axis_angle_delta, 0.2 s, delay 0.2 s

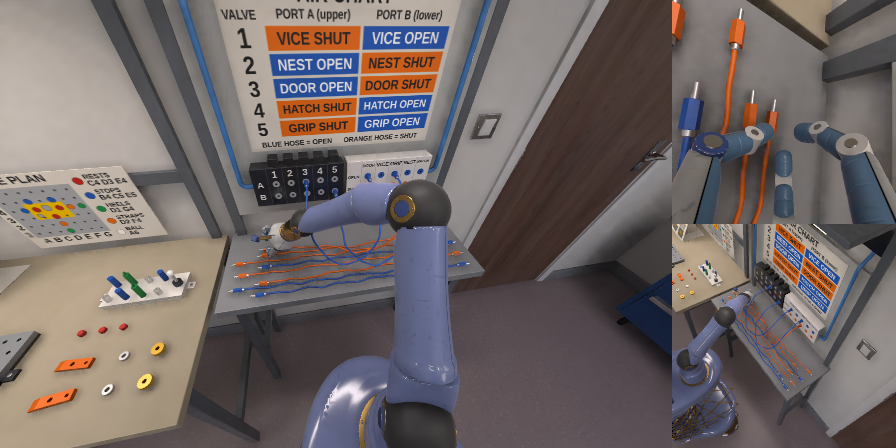R 609 265 45, 49 49 -72, 87 -35 36, 24, tips 0 -20 147, 17 10 147, -18 10 147. Base. Head -10 41. Camera 23 136 617, 74 -13 -66, -18 -98 0

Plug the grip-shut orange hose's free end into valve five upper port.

position: 1.7 1.0 -1.4; rotation: 0.05 0.04 -1.00 0.5; thumb: 0.0 0.1 0.0; index: 0.0 0.0 0.0; middle: 0.0 0.0 0.0
base: 0.0 0.0 0.0
